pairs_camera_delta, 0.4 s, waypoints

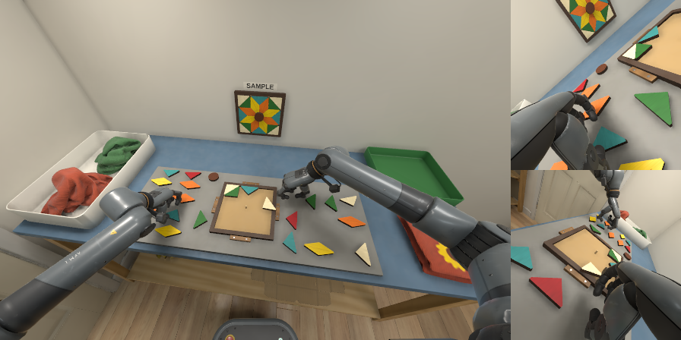R 136 102 704, 0 69 72, -100 -7 7, 10, tips 18 28 107, 26 64 109, 6 44 75, -13 40 66. L -303 148 680, -2 69 73, -18 71 -68, 25, tips 18 -18 107, 27 -75 109, 6 -44 75, -13 -40 67. Base. Camera 632, 0 -68 -73

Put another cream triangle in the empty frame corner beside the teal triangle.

R: position x=+79 y=+51 z=-56 rotation rx=-0.2 ry=+3.8 rz=+4.5 grip=+15 thumb thumb_x=+0 thumb_y=-10 thumb_z=+1 index index_x=+1 index_y=+10 index_z=+1 middle middle_x=+0 middle_y=+0 middle_z=+0 ring ring_x=+0 ring_y=+0 ring_z=+1 | L: position x=+135 y=-22 z=-4 rotation rx=-0.9 ry=+14.8 rz=+9.6 grip=+1 thumb thumb_x=+0 thumb_y=+0 thumb_z=+0 index index_x=+0 index_y=+0 index_z=+0 middle middle_x=+0 middle_y=+0 middle_z=+0 ring ring_x=+0 ring_y=+0 ring_z=+0
